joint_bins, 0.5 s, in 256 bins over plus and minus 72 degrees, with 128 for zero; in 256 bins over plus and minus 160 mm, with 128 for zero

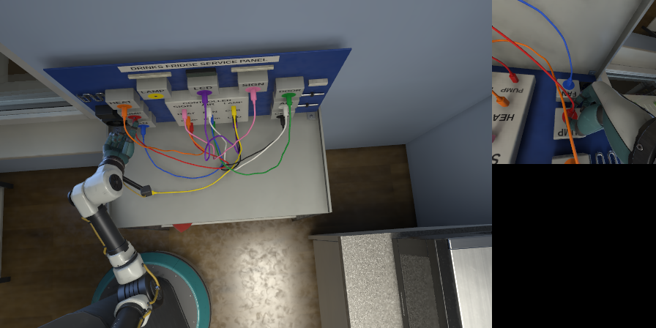R joints 13 9 103 -13 -69 -125, 548 -393 179, 74 -67 -8, 20 34 -92, 10, tips 15 29 124, 15 65 125, 6 43 74, -10 40 66, -21 39 59. Torso joints 440. Base. Camera 142 -557 1270, 16 -7 -98, -41 -91 0

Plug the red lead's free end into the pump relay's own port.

120 133 133 136 139 123 25 128 128 128 128 128 128 128 128 128 128 128 128 128 128 128 128 128 128 128
